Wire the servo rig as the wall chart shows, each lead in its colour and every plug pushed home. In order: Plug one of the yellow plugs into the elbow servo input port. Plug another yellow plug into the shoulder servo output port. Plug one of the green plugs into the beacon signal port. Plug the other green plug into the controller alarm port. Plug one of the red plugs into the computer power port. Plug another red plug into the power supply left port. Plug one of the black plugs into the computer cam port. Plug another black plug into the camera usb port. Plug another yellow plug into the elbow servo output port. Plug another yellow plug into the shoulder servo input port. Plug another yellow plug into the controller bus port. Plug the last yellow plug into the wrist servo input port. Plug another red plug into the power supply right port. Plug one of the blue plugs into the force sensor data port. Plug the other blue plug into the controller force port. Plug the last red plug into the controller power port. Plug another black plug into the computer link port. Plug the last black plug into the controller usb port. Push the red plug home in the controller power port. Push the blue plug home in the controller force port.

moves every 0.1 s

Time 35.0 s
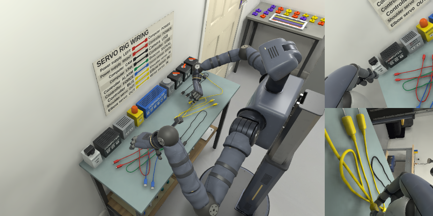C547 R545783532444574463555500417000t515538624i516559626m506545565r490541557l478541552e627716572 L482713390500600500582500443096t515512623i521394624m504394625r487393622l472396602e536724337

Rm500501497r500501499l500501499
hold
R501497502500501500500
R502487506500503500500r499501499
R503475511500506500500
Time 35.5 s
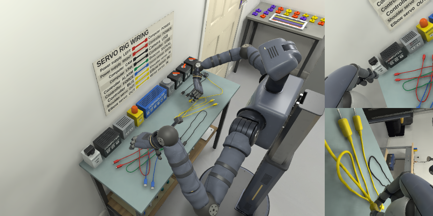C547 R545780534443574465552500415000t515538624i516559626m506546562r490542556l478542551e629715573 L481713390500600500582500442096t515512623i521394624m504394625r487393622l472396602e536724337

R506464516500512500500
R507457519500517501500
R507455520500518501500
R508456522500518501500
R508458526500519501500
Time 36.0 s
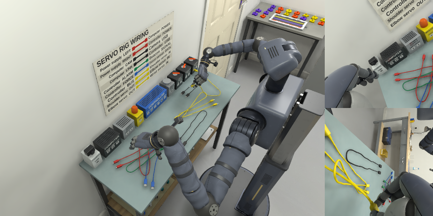C547 R548756547434574486522501403000t515538624i516559626m506546562r489542556l478542551e646704576 L482713390500600500582500442096t515512623i521394624m504394625r487393622l472396602e536724337

R509462530499519500500
R510470536499519500500
R512480542500519501500
R512492545501518501500
R512505545501518500500
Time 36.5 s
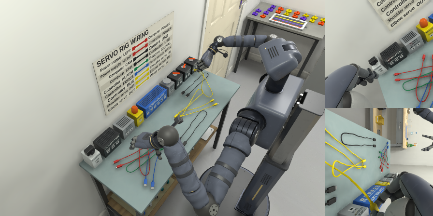C547 R554745569432573510487501401000t515538624i516559626m506546562r489542556l478542551e662699574 L482713390500600500582500442096t515512623i521394624m504394625r487393622l472396602e536724337

R511518542500519500500
R510528537500519501500
R508536531501519501500
R507542525501519500500e504504499
R505545521501519500500
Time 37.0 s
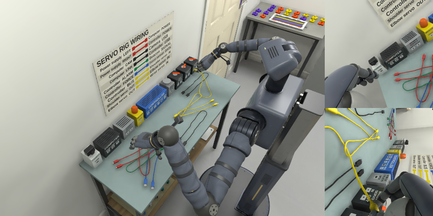C547 R559763588440573534452501412000t515538624i516559626m506546562r489542556l478542551e669702573 L482713390500600500582500442096t515512623i521394624m504394625r487393622l472396602e536724337

R501544519501517501500
R498542515501511500500
R494534512501506500500
R490523509
R490513507
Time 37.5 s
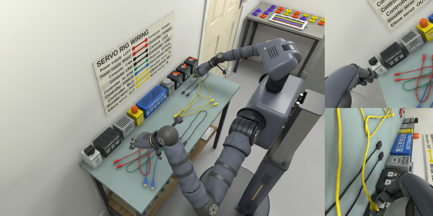C547 R556782596446572543439502421000t515538624i516559626m506546562r489542556l478542551e663708574 L482713390500600500582500443096t515512623i521394624m504394625r487393622l472396602e536724337

R494504503500500500500
hold
hold
R501500500
R500500501
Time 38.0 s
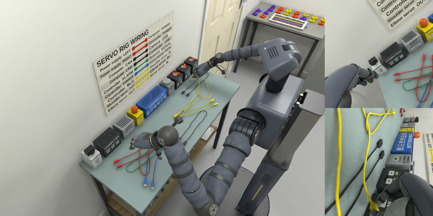C547 R556782597446572543439502421000t515538624i516559626m506546562r489542556l478542551e661709574 L482713390500600500582500442096t515512623i521394624m504394625r487393622l472396602e536724337

R498500502499499498500
R496500502498498497500
R495500502
R496500503
R497500502
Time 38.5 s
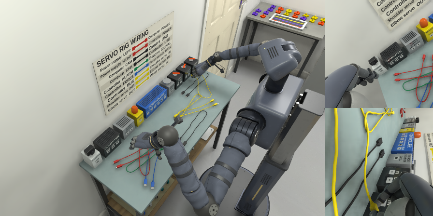C547 R554782598447574541441502420000t515538624i516559626m506546562r489542556l478542551e658710574 L481713390500600500582500443096t515512623i521394624m504394625r487393622l472396602e536724337

R497500502
R497500502
R498500502
R499500501
hold
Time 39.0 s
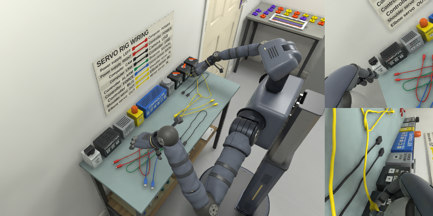C547 R553782599447574541441502420000t515538624i516559626m506546562r489542556l478542551e656710575 L482713390500600500582500443096t515512623i521394624m504394625r487393622l472396602e536724337

hold
hold
R499500503500497499500
R498499504499495499500
R496499505499494500500
R495500505500494501500
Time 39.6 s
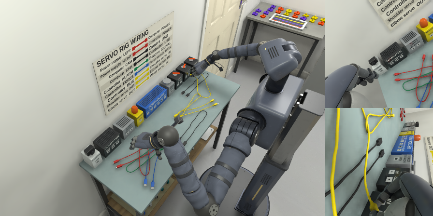C547 R552782600445575537446501416000t515538624i516559626m506546562r489542556l478542551e654711575 L482713390500600500582500442096t515512623i521394624m504394625r487393622l472396602e536724337

R495500505500495500500
R495500505500497500500
R493500505501498500500
R493501506
R493500506
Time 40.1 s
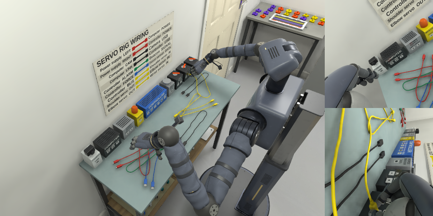C547 R551782601443575533451502413000t518538624i516559626m506546562r489542556l478542551e651712575 L482713390500600500582500442096t515512623i521394624m504394625r487393622l472396602e536724337

R494500506
R494501506t500530485r500501500
R494501506
R494501506
R494501506500502501500
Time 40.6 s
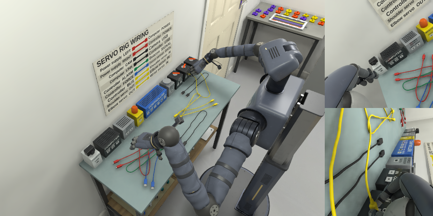C547 R550782601443575533452502413000t518539624i516559626m506546562r490543556l478542551e650712575 L482713390500600500582500442096t515512623i521394624m504394625r487393622l472396602e536724337

R496501503501505501500
R498501501501508501500
R500501499500509500500
R501500498500508500500
hold
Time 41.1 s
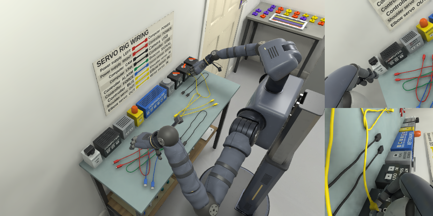C547 R550782600447575540441502419000t515538624i516559626m506546562r490543556l478542551e653711575 L482713390500600500582500443096t515512623i521394624m504394625r487393622l472396602e536724337

hold
R501500500 L500500501
hold
R501500500
Li499500500m500507500r500502500
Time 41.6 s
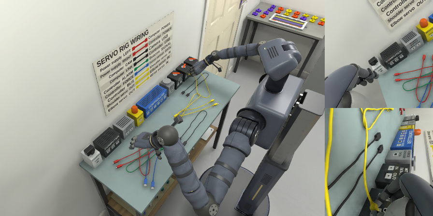C547 R550782600447575540441502420000t514538624i516559626m506546562r490543556l478542551e654710575 L481713390500600500582500443096t515512623i521394624m504394625r487393622l472396602e536723337

Li497500500m500533494r500520501l501508504
Li495500500m501556473r501552487l503537506
R500500500 L501500499i495500500m502552457r502563458l507561486
Lm502529460r502543447l507555457
Lm501509477r502516459l505528453
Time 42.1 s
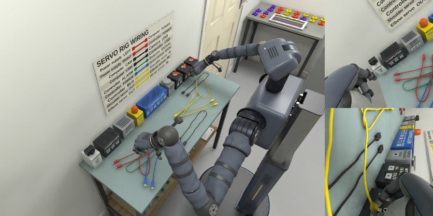C547 R550782600448575540441502420000t514538624i516559626m506546562r490543556l478542551e654711575 L482713390500600500582500443072t515512623i516395624m506455586r489459585l478457590e536724337

Lm500503491r501502486l501504471
Lm500500494r500500498l500500493
L500499500r500500498l500500498
Rt502523491i505474489 L500499502t500496501i500509502r500499496l500500498
Rt501508497i502491497 L502500511501500499500t500488502i500517502
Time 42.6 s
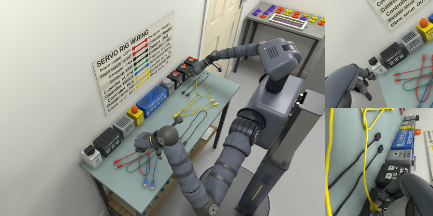C547 R550782600448575540441502420000t514538624i516559626m506546562r490543556l478542551e654711575 L481713390500600500582500443071t515512623i515396624m506456574r490460568l479462561e536723337

R499500500t500499500i500501500 L504504521502501498500t500489501i500516501
R499500501t500498500i500502500 L505516528504502497500t500487500i500511500
R501498500t500497500i499503500 L505529530507503496500t500490500i500511500
R506492495t500496500i499503500 L504539527508503495500t500488500i500512500
R511483491t500494500i499504499m500499505r500498503l501498502 L504543524508503494500t500487500i500511500
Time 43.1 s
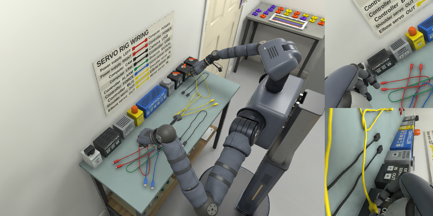C547 R551781600448575540441502420005t514534624i515563626m506546562r490543556l478542551e655709575 L484724405507599509580500439041t515493625i515419626m506456574r490460566l479461560e537728338

R512470489i500502499m500498507r500499503l500499502 L505544523508503494500t500489500i500512500
R510460488t501497500m500497506r500498506l501498506 L505544522508503495500t500490500i500511500
R509457486i500499500m500499505r500500504l500499503 L504544522507503495500t500491500i500506500
R508457484m500501504r500499503l501498504 L503545523507503494500t500491500i500504500
R508457483m500501504r500500502l501499503 L503544523508503494500t500498499i500506499
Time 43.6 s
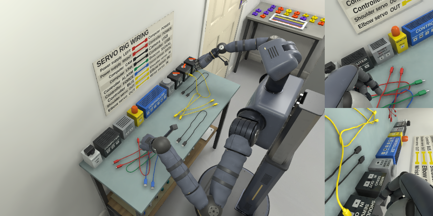C547 R557760592447575541440502420009t515530624i515565626m506543571r490541562l478539556e667700573 L487749418519596522576500435018t515477625i515432626m506456574r490460566l479461560e544741341

R508457482r500500502 L503544523508503494500t501489497i502515496m500500498r500500498l500499498
R508456482m500500502r500500502 L504544523507503494500t500498499i500503499m500500501r499500500l500499500
R508456483r500500502l500500501 L504542524507503494500t501489498i501507498m500500499r500500499l500500499
R509457483m500500501 L504537526506503495500t499502501i498492502m500500501r500500501l500500501
R509459482 L504531526505502495500t500499500i499500500
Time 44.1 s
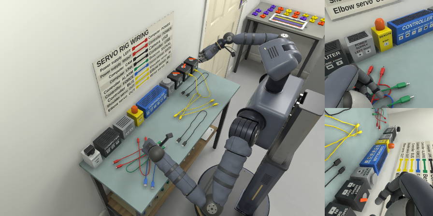C547 R562736583448575541440502420009t515530624i515564626m506543574r490541565l479538559e677695570 L489772432532589532571500430005t516468623i516441624m506456573r490460565l478461559e548752349

R510467479r500499501 L503521522504501497500t499504502i499493502
R512477476 L503513516
R511488478 L502506508
R508496483 L501501502500500500500
R504500491 L500500500
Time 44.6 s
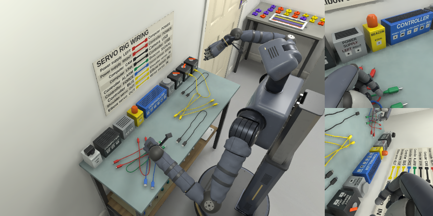C547 R567725571448575541440502420009t515530624i515564626m506543574r490540566l479538559e683695567 L491779440535587535570500429012t515472625i515435626m506456574r490460566l478461560e548756353

hold
hold
hold
L507509507
L514518513
